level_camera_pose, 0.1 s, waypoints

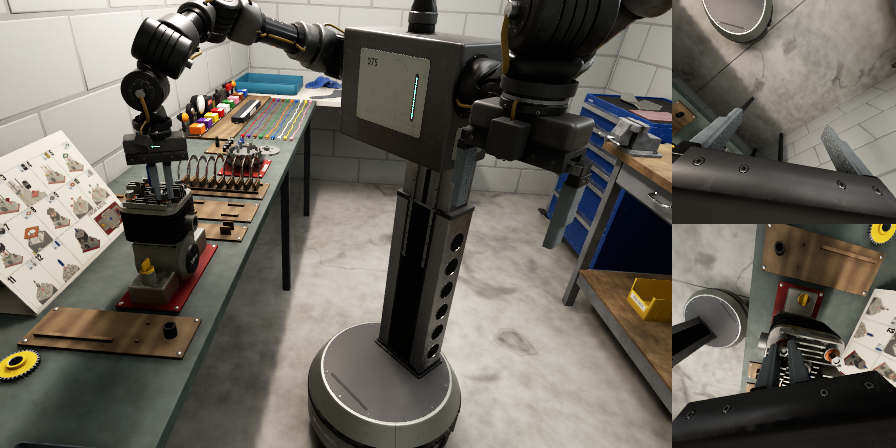R -337 378 783, 0 100 0, -93 0 -38, 12. L 203 216 427, 0 100 0, 63 0 -78, 110. Base. Camera 1442, 2 49 87, 100 -5 0
R416594446500600500407500462012 L551554357500600500563500422110 B500500500

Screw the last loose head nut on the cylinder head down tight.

R416594446500600500400500495000
